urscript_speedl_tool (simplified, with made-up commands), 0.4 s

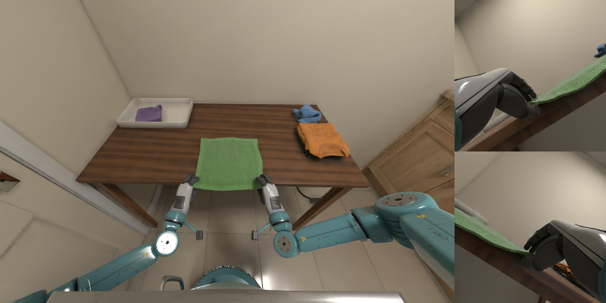R 126 539 304, -20 56 80, 1 -82 58, 18, tips 15 30 125, 21 62 125, 4 64 125. L -124 539 305, 21 56 80, 0 82 -58, 19, tips 16 -29 125, 21 -63 126, 4 -64 125. Base. Head 0 49. Camera 1352, 0 75 66, 100 0 0

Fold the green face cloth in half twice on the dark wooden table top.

right: speedl(in_tool([0.000, -0.009, 0.001, 0.00, 0.00, 0.00]), a=5)
right: rq_move(247)
right: set_thumb([0.000, 0.014, 0.000])
right: set_index([0.000, -0.017, 0.000])
right: set_middle([0.000, -0.017, 0.000])
left: speedl(in_tool([0.002, 0.010, -0.001, 0.00, 0.00, 0.00]), a=5)
left: rq_move(249)
left: set_thumb([-0.001, -0.013, 0.000])
left: set_index([0.000, 0.021, 0.000])
left: set_middle([0.000, 0.018, 0.000])
set_base([0.000, 0.000, 0.000])
set_head([0.00, 0.00])
